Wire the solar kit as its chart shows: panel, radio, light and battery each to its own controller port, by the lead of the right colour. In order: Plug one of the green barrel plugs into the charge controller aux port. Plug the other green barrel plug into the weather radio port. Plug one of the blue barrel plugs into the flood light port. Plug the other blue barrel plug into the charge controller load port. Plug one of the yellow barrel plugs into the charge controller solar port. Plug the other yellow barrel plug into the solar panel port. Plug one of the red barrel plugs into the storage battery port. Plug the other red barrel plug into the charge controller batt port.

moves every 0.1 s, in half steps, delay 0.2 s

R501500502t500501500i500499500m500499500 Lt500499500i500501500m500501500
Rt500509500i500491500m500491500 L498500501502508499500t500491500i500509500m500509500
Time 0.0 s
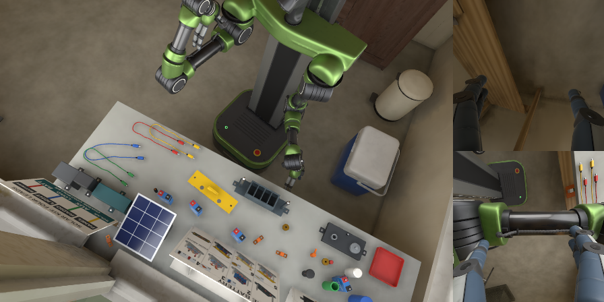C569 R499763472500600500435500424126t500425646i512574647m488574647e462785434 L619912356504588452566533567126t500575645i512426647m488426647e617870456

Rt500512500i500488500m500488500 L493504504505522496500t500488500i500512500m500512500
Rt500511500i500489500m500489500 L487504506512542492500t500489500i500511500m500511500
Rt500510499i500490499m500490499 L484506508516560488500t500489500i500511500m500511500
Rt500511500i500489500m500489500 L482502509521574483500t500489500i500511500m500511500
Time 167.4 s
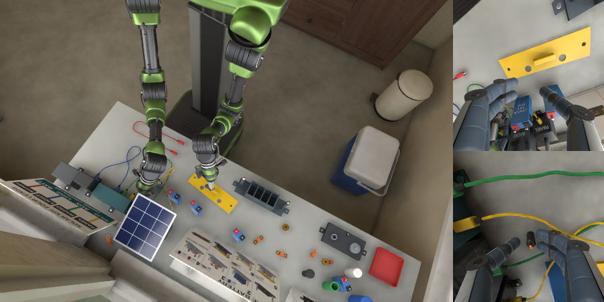C569 R442847329503600498563500577026t500478646i512521646m488521647e443805429 L499827337487599493547500412034t500526646i512475647m488475647e526825418

R515394553500496500500
R528418598499492498500t500496500i500504500m500504500
R539452639499488498500
R546478658499486498500
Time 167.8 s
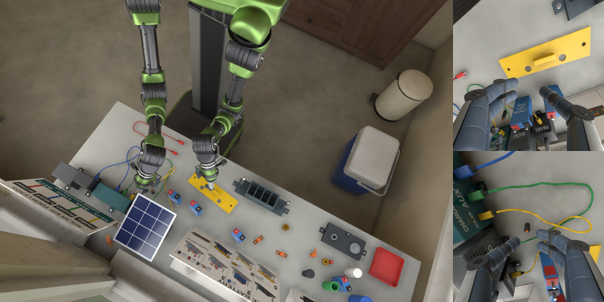C569 R444831335503600497562500578027t500477646i512521646m488521647e444806431 L499827337487599493547500412034t500526646i512475647m488475647e526825418

R555502662499486498500
R562522659501486497500
R567542641501488497500
R565556619501488497500
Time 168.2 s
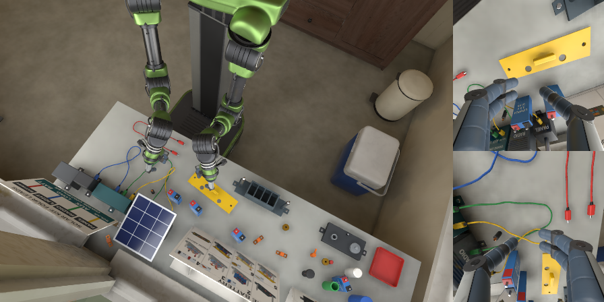C569 R452829360504600496556501583033t500474646i512525647m488525647e445817450 L499826337487599493547500412034t500526646i512475647m488475647e526825418

R554570587501490497500
R537574558501492497500
R520570532
R511558517
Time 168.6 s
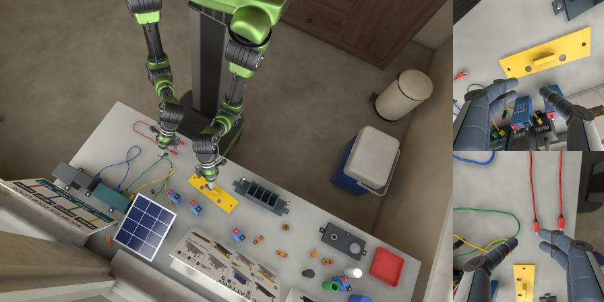C569 R461838375505600496552501586033t500474646i512525647m488525647e445822464 L499826337487599493547500412034t500526646i512475647m488475647e526825418

R504538507
hold
hold
hold
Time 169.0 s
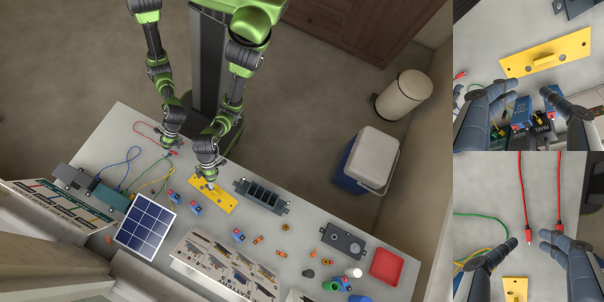C569 R463847378506600497550500586033t500474646i512525647m488525647e443824471 L499826337487599493547500412034t500526646i512475647m488475647e526825418

hold
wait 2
R501514502500496500500t500502500i500499500m500499500
R501526502500492500500t500508498i500495499m500494499
R501534502t500504500i500497500m500496500
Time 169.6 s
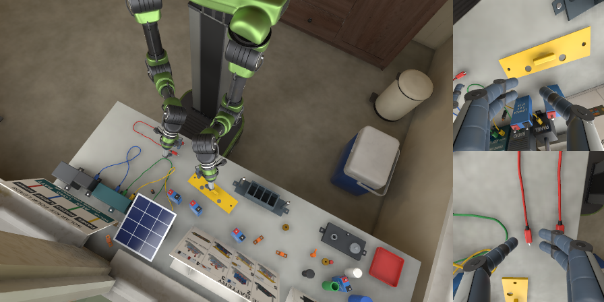C569 R463848378506600497550500587033t500474646i512525647m488525647e443824471 L499826337487599493547500412034t500526646i512475647m488475647e526825418

R500530500t500506498i500495499m500495499
R500518500t500513495i500489497m500489497
Rt500502500i500499500m500498500
R499502503t500496502m500502501
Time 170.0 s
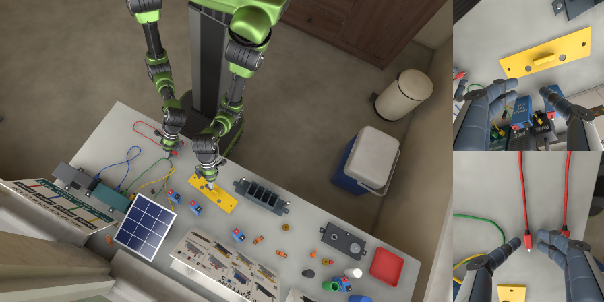C569 R463853378506600497547500588018t500483643i512518645m488518646e442824473 L499826337487599493547500412034t500526646i512475647m488475647e526825418

Rt500493503i500500502m500500502
Rm500497501
Ri500498501
Ri500496501m500494500
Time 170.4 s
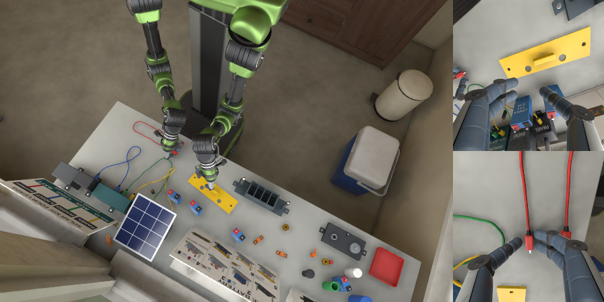C569 R463853378506600497547500588019t500480645i512517646m488517647e442824473 L499826337487599493547500412034t500526646i512475647m488475647e526825418

Rm500494499
Ri500496500m500494499
Ri500495500m500495500
Ri500495500m500496500
